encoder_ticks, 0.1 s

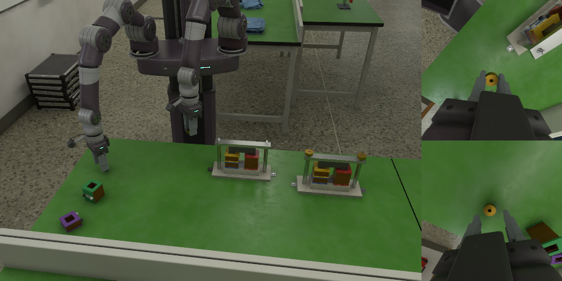R joints 26 51 46 66 0 17 -152, 413 -360 40, 0 0 -100, 80 60 0, 52. L joints -29 28 42 86 2 24 147, 393 4 176, 0 -1 -100, 87 49 -1, 27. Torso joints 866. Base. Camera 1566 52 948, -82 2 -58, 4 100 -2
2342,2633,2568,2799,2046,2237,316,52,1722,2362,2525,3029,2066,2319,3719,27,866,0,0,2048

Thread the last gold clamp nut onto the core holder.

2342,2632,2568,2799,2045,2236,317,52,1810,2334,2526,3056,2053,2327,3751,19,866,0,0,2048
